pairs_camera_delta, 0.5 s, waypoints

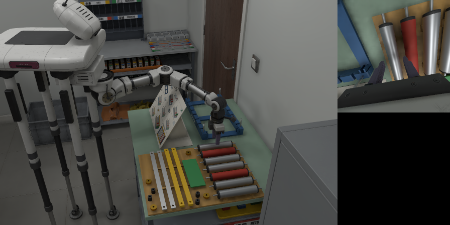R 257 146 1790, 1 84 54, 19 52 -83, 50. Base. Camera 1169, -2 -84 -54

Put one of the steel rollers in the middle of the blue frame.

position x=+0 y=+39 z=+26 rotation rx=+0.0 ry=+0.5 rz=+0.2 | base forward=+0 left=+0 turn_left=+0.0
